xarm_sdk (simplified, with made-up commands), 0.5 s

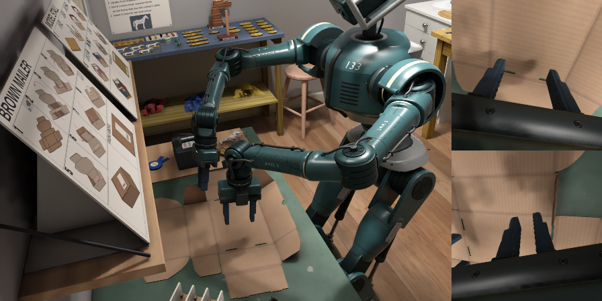R 568 -43 95, 24 20 -95, 0 -98 -21, 19. L 521 127 73, 7 -1 -100, -97 23 -7, 60. Base. Camera 850 1035 884, -28 -81 -52, -93 37 -9
right.set_servo_cartesian([568.1, -43.3, 94.5, -167.8, -13.8, -2.9])
right.set_gripper_position(148)
left.set_servo_cartesian([520.6, 127.3, 73.2, -176.0, 0.1, -103.2])
left.set_gripper_position(467)
base.move(0.0, 0.0, 0.0)

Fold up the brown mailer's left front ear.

right.set_servo_cartesian([510.4, -10.1, 76.6, -176.6, -8.9, 38.9])
right.set_gripper_position(666)
left.set_servo_cartesian([441.0, 219.8, 99.6, -163.9, -2.0, -103.8])
left.set_gripper_position(4)
base.move(0.1, 0.1, 0.0)
